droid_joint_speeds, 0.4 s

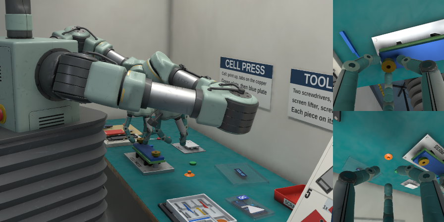R joints 71 48 -66 142 -161 130 150, 415 -200 940, 38 2 -92, 35 92 16, 39, tips 0 -28 146, 24 13 146, -24 13 146. L joints 100 15 -115 95 -104 79 -45, 494 43 870, 0 0 -100, -15 -99 0, 38, tips 0 27 147, 23 -13 147, -23 -13 147. Torso joints 335. Base. Camera -510 -985 1290, 73 65 -22, 67 -74 1

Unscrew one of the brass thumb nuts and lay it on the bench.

[0.00, 0.00, 0.00, 0.00, 0.00, 0.00, 0.00, 0.72, 0.000, 0.000, 0.000, 0.000, 0.000, 0.000, 0.000, 0.000, 0.000, 0.07, -0.03, -0.10, 0.01, 0.10, -0.11, -1.85, 0.92, 0.000, -0.022, 0.000, -0.017, 0.008, 0.000, 0.018, 0.010, 0.000, 0.000, 0.000, 0.000, 0.000]
